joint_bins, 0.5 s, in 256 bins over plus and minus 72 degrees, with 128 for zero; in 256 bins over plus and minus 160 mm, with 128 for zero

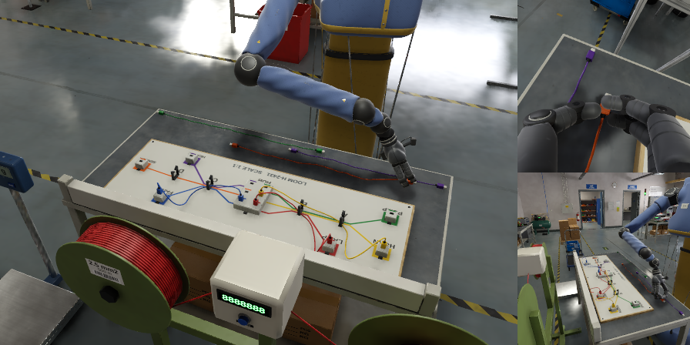R joints 51 24 -88 101 -41 -30 138, 613 187 50, 15 54 -83, 98 -1 17, 3, tips 0 -15 158, 15 5 157, -15 16 161. Torso joints 930. Base. Camera 1975 -197 1184, -76 -10 -64, -13 99 0

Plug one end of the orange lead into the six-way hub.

150 135 130 148 96 130 142 0 128 134 125 128 123 126 128 122 124 128 128 128 128
